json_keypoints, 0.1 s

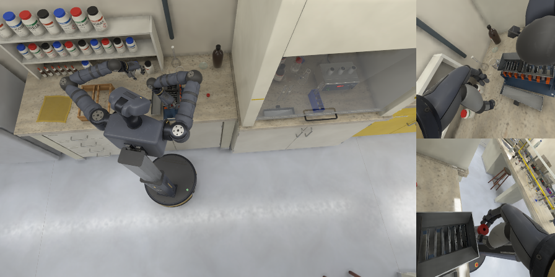R 370 -62 233, 0 2 -100, -38 -92 -1, 22, tips 15 27 124, 24 64 125, 7 63 125, -10 42 56, -22 42 51. L 470 160 384, 0 0 -100, -87 50 0, 46, tips 15 -16 124, 24 -77 126, 7 -77 125, -10 -40 66, -21 -39 60. Base. Camera -382 -475 1690, 35 7 -93, 18 -98 -1
{"right": {"points": [370.5, -63.6, 352.8, 377.8, -42.5, 233.1, 361.9, -80.8, 232.6], "thumb": [15.4, 27.2, 124.4], "index": [23.9, 64.5, 125.4], "middle": [6.6, 63.1, 125.4], "ring": [-9.9, 42.3, 56.0], "little": [-21.9, 42.1, 50.7]}, "left": {"points": [469.9, 160.5, 504.1, 441.0, 176.9, 384.2, 498.2, 144.1, 384.0], "thumb": [15.2, -16.2, 124.5], "index": [23.8, -77.1, 125.7], "middle": [6.8, -77.1, 125.0], "ring": [-9.8, -40.1, 66.3], "little": [-21.1, -38.8, 59.9]}, "base": [0.0, 0.0, 0.000]}

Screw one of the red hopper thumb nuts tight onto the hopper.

{"right": {"points": [370.6, -63.5, 351.7, 375.1, -49.3, 231.9, 365.0, -73.7, 231.5], "thumb": [16.8, 40.7, 120.9], "index": [22.7, 57.1, 123.2], "middle": [6.3, 57.0, 123.0], "ring": [-10.3, 42.3, 56.0], "little": [-21.2, 41.2, 51.3]}, "left": {"points": [470.3, 160.6, 504.0, 441.4, 177.0, 384.1, 498.5, 144.3, 383.9], "thumb": [15.2, -15.9, 124.4], "index": [23.7, -76.9, 125.7], "middle": [6.8, -77.2, 124.9], "ring": [-9.9, -39.8, 66.0], "little": [-20.8, -38.7, 59.9]}}
